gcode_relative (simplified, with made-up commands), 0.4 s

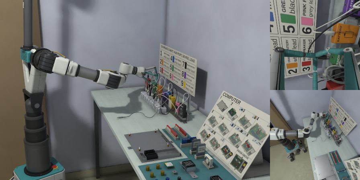R 917 -192 153, 90 -32 -29, -10 50 -86, 2, tips 0 -3 167, 6 4 167, -9 6 168. Base. Camera -624 -1906 796, 58 76 -31, 80 -60 1

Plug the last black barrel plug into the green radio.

G91 G1 X-6.9 Y-1.8 Z-4.3 A-0.5 B-0.6 C0.0 S0.0
